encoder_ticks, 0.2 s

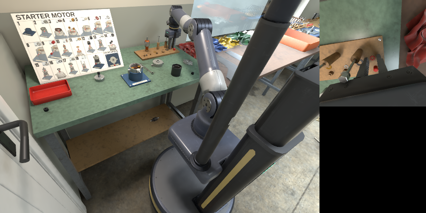R joints 16 62 24 0 94 -26, 680 -175 874, -1 0 -100, 17 -99 0, 25. Torso joints 353. Base. Camera -227 519 1353, 59 -43 -69, -51 -85 9
2227,2752,2324,2046,3119,1756,25,353,0,0,2048

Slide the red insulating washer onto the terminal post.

2228,2751,2330,2048,3112,1756,25,352,0,0,2048
